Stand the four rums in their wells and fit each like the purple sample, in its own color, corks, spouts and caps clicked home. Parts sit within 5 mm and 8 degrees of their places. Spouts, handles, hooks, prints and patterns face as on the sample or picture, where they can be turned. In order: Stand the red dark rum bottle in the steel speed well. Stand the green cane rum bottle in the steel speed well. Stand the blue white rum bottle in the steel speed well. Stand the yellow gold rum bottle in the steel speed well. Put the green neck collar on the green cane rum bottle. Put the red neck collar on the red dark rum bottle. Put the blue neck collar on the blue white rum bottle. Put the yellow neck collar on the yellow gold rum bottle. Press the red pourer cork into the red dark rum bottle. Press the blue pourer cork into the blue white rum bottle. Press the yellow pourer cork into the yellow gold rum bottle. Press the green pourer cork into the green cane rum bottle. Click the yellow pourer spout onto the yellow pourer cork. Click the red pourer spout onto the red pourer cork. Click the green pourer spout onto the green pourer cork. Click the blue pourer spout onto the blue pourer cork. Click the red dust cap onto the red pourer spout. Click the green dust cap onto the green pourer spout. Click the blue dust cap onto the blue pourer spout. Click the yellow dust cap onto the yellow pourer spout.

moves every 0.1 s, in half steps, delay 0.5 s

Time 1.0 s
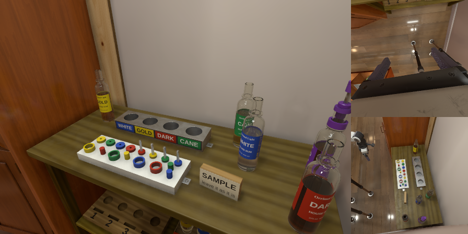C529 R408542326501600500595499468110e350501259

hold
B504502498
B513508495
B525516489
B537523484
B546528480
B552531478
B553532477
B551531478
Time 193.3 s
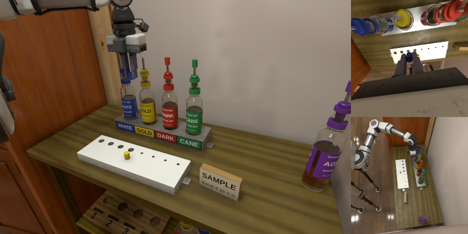C529 R463549415500600500593500464016e384496370

R483486548
R490496533
R494498519
hold
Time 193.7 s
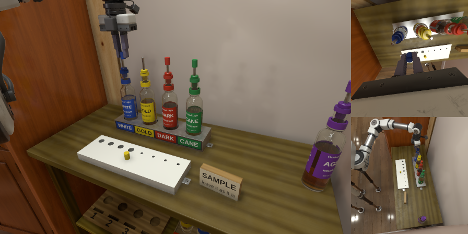C529 R454537432500600500593500464016e387492371

hold
hold
hold
hold
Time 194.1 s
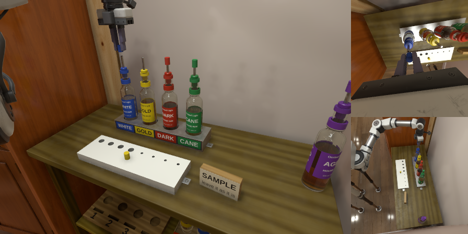C529 R451534441500600500593500464016e391492374

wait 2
R502508500
R502514502
R502520502
R500520502
R498522500
R498524500
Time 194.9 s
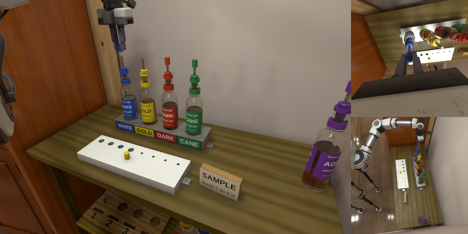C529 R451534441500600500593500464016e392492374

R500526500
R500528500
R500530500
R500534500
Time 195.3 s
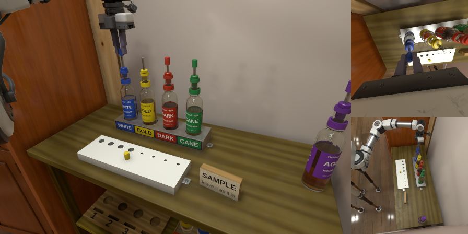C529 R451538441500600500593500464016e391494375

R500536502
R500534504
R500522504
R500508504
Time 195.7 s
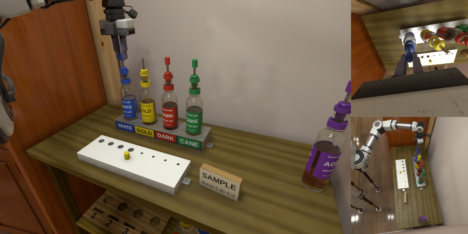C529 R451542441500600501593500464016e390496375

R500500502
R500494500
R500490500
R500490500
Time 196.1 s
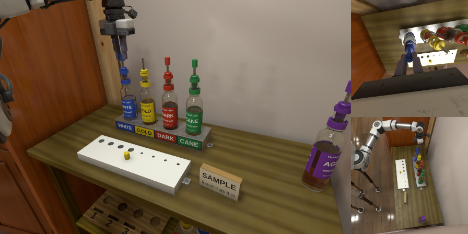C529 R451542441500600501593500464016e390496375

hold
hold
hold
hold
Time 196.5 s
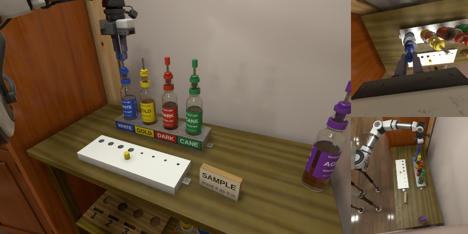C529 R451542441500600500593500464016e390496375

hold
R500500500500506500500
R500506500500510500517
hold
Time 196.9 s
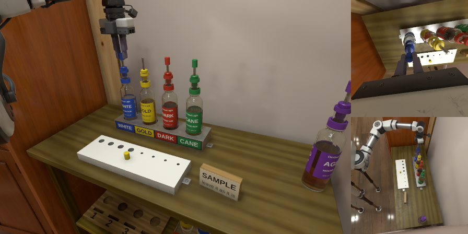C529 R451541441500600500593500464016e391496375

hold
hold
hold
hold
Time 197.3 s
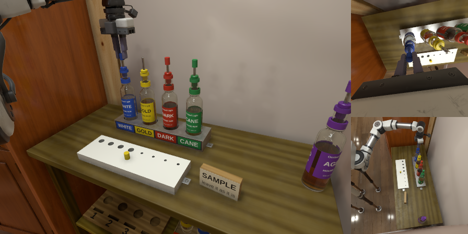C529 R451541442500600500592500461016e391496375

hold
hold
R500486500
R500472496
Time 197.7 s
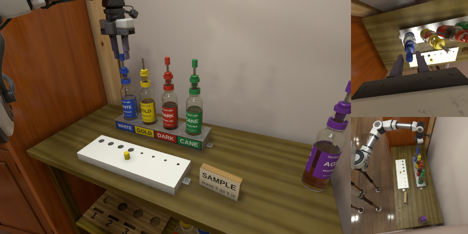C529 R451542441500600500592500460033e390496375

R503462474
R506466450
R508496428
R510534415
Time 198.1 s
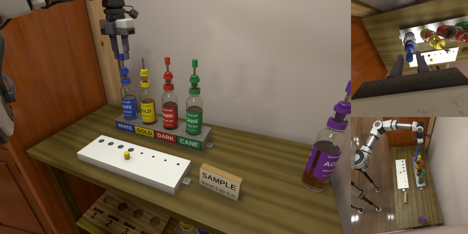C529 R451542441500600500592500460033e390496375

R510562415
R509576420
R508584426e468526482
R510586429
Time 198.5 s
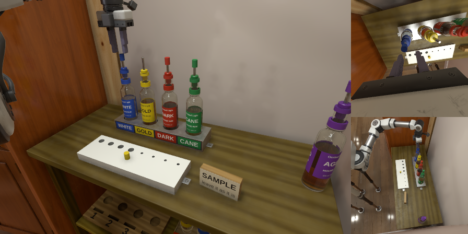C529 R452535435500600500592500460033e389493373

R510584431
R510586431
R508586432
R508586432
